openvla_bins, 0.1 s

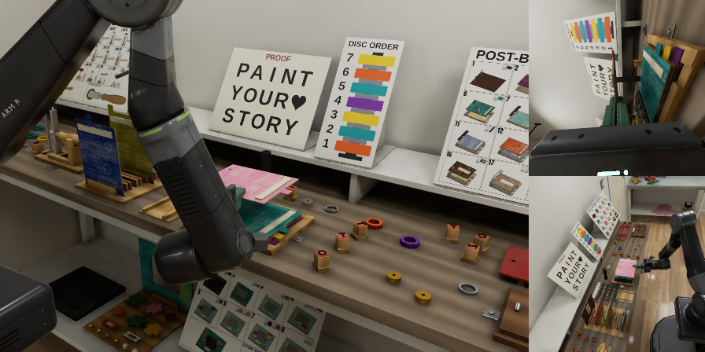R -48 36 897, 29 -37 88, 1 92 38, 1. Base. Camera 462, 2 -93 -37

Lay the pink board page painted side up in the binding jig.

129 132 131 126 128 130 0 128 128 128
